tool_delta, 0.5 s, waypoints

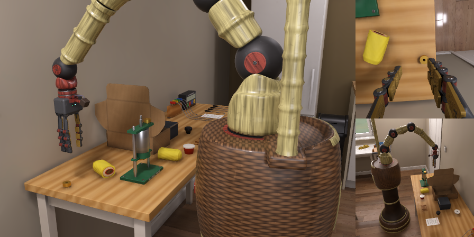R -387 410 1157, 1 100 1, -46 1 -89, 51. Base. Camera 1432, 0 26 96, 100 1 0

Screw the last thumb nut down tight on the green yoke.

R478536599499498428500 B500500500
